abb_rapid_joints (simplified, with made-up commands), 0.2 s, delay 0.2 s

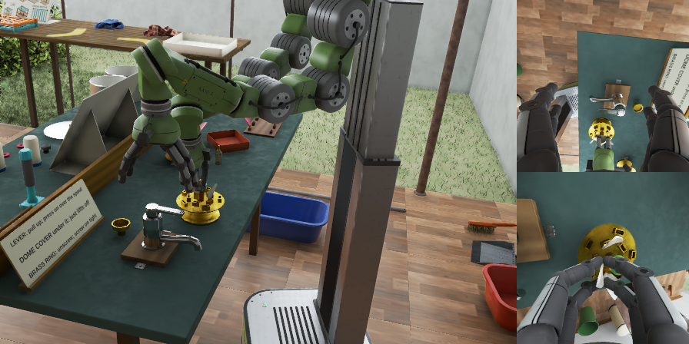R joints -48 24 38 29 125 133 -72, 418 137 125, -10 -27 -96, -34 -90 28, 0, tips 18 -6 145, 18 7 146, -18 6 146, -18 -7 146. L joints 30 8 69 42 105 165 -121, 500 437 293, 0 0 -100, 96 -28 0, 126, tips 18 74 147, 18 -74 147, -18 -74 147, -18 74 147. Torso joints 818. Base. Camera 422 1431 796, -12 -89 -43, -99 11 6
T_ROB_R: MoveAbsJ [-48.0,23.8,37.9,28.5,124.5,133.3,-71.7], v10, fine, tool0;
T_ROB_R: g_MoveTo 0.0;
T_ROB_R: Set_thumb [18.2,-5.9,145.5];
T_ROB_R: Set_index [18.4,6.8,145.6];
T_ROB_R: Set_middle [-18.4,6.1,146.0];
T_ROB_R: Set_ring [-18.4,-6.5,145.8];
T_ROB_L: MoveAbsJ [29.7,7.7,68.9,41.6,105.1,164.8,-120.8], v10, fine, tool0;
T_ROB_L: g_MoveTo 126.1;
T_ROB_L: Set_thumb [18.4,74.0,146.6];
T_ROB_L: Set_index [18.4,-74.1,146.5];
T_ROB_L: Set_middle [-18.4,-74.1,146.5];
T_ROB_L: Set_ring [-18.4,74.1,146.5];
Set_torso [817.6];
Set_base [0.0,0.0,0.0];

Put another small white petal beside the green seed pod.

T_ROB_R: MoveAbsJ [-47.6,23.9,36.4,29.4,126.6,131.5,-71.2], v30, fine, tool0;
T_ROB_R: Set_thumb [17.7,11.2,136.4];
T_ROB_R: Set_index [19.4,-19.2,130.6];
T_ROB_R: Set_middle [-17.4,-21.9,129.0];
T_ROB_R: Set_ring [-17.4,20.5,129.8];
